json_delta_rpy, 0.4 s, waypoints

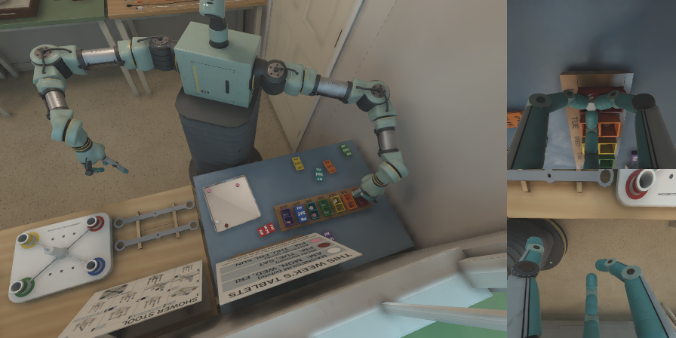R 443 -365 100, 0 0 -100, 1 -100 0, 62, tips 0 -85 146, 13 8 147, -14 8 147. L 270 700 36, 0 0 -100, 54 84 0, 11, tips 0 13 131, 12 -7 131, -12 -7 131. Base. Camera 759 252 959, -47 -4 -88, -22 97 7

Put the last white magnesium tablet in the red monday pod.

{"right": {"position": {"x": 0.0, "y": -0.1, "z": 0.0}, "grip": 0.43, "thumb": {"thumb_x": 0.0, "thumb_y": 0.7, "thumb_z": 0.1}, "index": {"index_x": -0.2, "index_y": -0.2, "index_z": -0.1}, "middle": {"middle_x": 0.1, "middle_y": -0.1, "middle_z": 0.0}}, "left": {"position": {"x": -0.1, "y": 0.1, "z": 0.0}, "grip": 0.10, "thumb": {"thumb_x": 0.0, "thumb_y": 2.6, "thumb_z": 0.1}, "index": {"index_x": 2.3, "index_y": -0.7, "index_z": 0.1}, "middle": {"middle_x": -2.0, "middle_y": -1.1, "middle_z": 0.0}}, "base": {"forward": 0.1, "left": 0.0, "turn_left": 0.0}}
